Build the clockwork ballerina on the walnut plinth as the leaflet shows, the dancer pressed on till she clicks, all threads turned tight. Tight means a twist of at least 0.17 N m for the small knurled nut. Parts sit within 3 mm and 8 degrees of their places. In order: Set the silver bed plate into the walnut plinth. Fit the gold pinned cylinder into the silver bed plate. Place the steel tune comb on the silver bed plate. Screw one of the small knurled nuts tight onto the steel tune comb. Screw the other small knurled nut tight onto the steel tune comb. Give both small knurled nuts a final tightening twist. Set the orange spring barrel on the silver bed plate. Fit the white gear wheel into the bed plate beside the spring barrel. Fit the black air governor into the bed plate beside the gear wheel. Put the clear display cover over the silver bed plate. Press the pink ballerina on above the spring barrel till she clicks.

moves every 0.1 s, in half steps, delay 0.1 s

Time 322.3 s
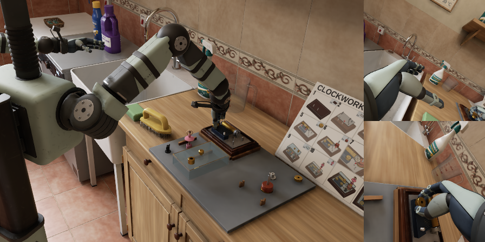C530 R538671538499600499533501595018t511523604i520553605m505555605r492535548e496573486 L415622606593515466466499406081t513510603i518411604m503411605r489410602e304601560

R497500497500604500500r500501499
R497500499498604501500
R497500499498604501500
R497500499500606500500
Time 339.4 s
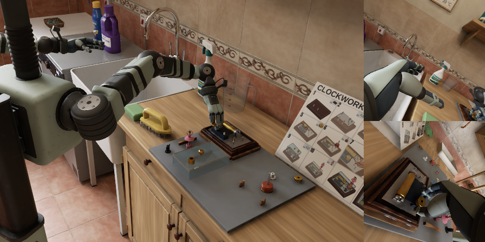C530 R538671538500600499532499405024t512521604i520558606m505558606r492536547e478604519 L415622606593515466466499406081t513510603i518411604m503411605r489410602e304601560

Ri500502499m500502499r500500506
Ri500499500m500499500r500499505
Rr500499504
R501500493500480500500
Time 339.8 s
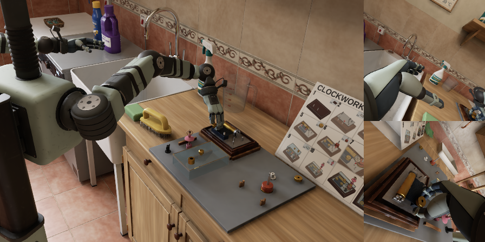C530 R538671538500600499532499405031t512518604i520562605m505562605r492535553e478604519 L415622606593515466466499406081t513510603i518411604m503411605r489410602e304601560

R501498493500440500500
R500498494500410500500e493392466
R497498497502398499500
R497498497502396499500
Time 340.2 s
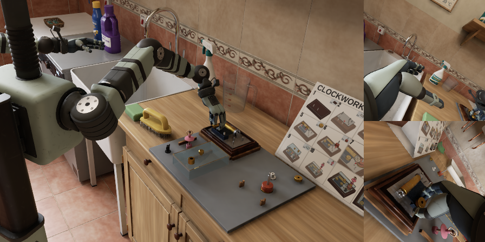C530 R538671538500600498564499423030t513518604i519561605m505560605r492534555e477590515 L415622606593515466466499406081t513510603i518411604m503411605r489410602e304601560

R498500496500396500500
R501500497500396500500
R501500497501396502500
R502500495501396502500
